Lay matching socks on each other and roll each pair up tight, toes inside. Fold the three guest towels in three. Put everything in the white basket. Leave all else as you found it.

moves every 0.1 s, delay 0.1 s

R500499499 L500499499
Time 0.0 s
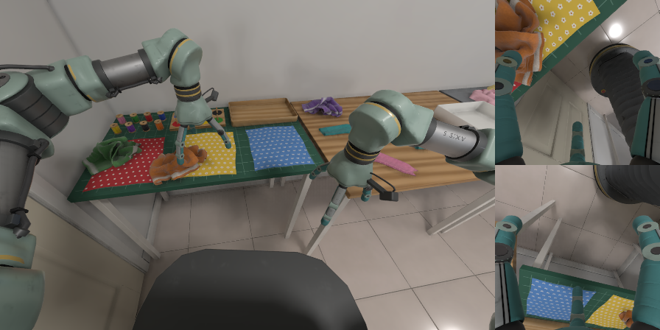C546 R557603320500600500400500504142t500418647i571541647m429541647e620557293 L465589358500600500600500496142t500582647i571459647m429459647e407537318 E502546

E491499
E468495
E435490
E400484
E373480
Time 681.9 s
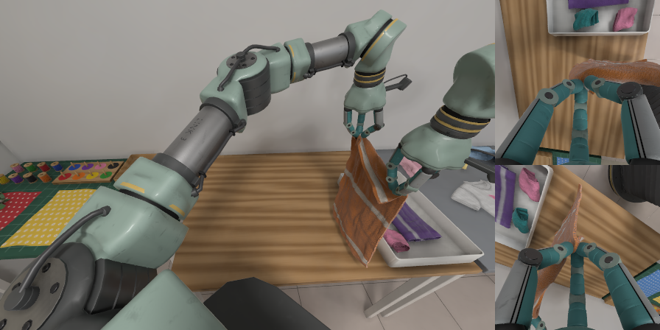C539 R582573322499600509400500495001t500485647i507502649m496502649e612527254 L580565371528595515554498416004t500519646i503502647m493502649e498524342 E537539

hold
hold
hold
hold
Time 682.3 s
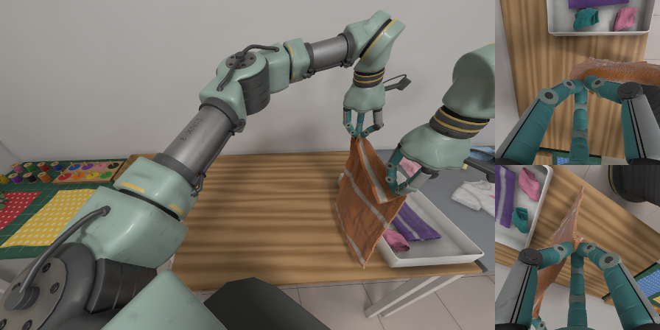C539 R582573322499600509400500495001t500485647i507502649m496502649e612527254 L580565372528595515554498416004t500519646i503502647m493502649e497524342 E537539

hold
hold
hold
hold
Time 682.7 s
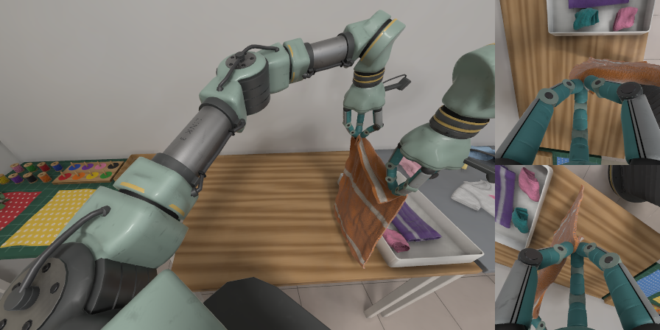C539 R582573322499600509400500495001t500485647i507502649m496502649e612527254 L580565372528595515554498416004t500519646i503502647m493502649e497524342 E537539

hold
hold
R499502499 L499500498
R499505499 L499502498
R499509500 L499504499
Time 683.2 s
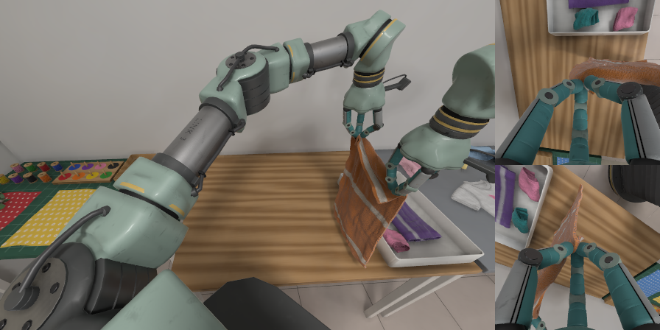C539 R582573322499600509400500495001t500485647i507502649m496502649e612528254 L580566372528595515554498416004t500519646i503502647m493502649e497524342 E537539

R500512500 L499506499
R500514500 L499507499499500500500
R499516500 L499507499
R499515500 L499507499
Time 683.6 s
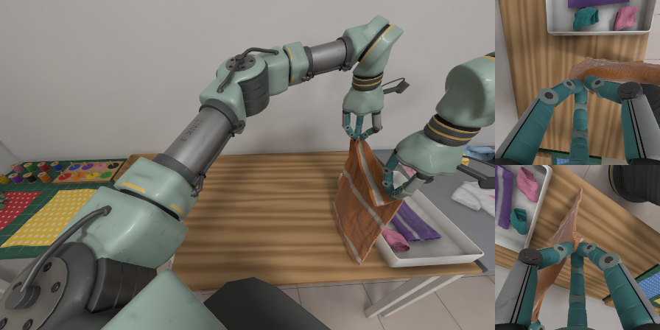C539 R583577323499600509400500495001t500485647i507502649m496502649e613530255 L580568372528595515554497416004t500519646i503502647m493502649e497526343 E537539

R499515500500500499500 L499507500
R499513500 L499507499
R499511500 L499507499
R498509499 L497506499
